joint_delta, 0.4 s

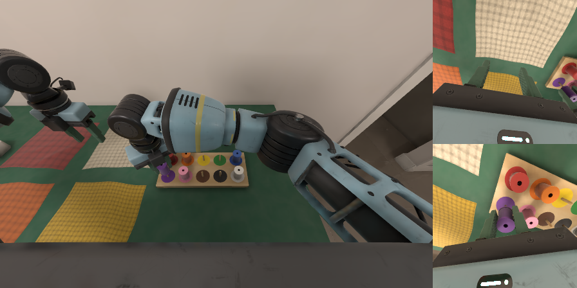R joints 108 -15 -84 73 78 -95 54, 423 170 72, 0 1 -100, 55 -83 0, 30. L joints 113 67 -78 102 89 -97 33, 495 400 131, 0 1 -100, -3 -100 -1, 59. Torso joints 383. Base. Head 0 52. Camera 198 0 478, 62 0 -79, 0 -100 0

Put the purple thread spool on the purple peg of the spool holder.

R488500491497491510498497 B500500500
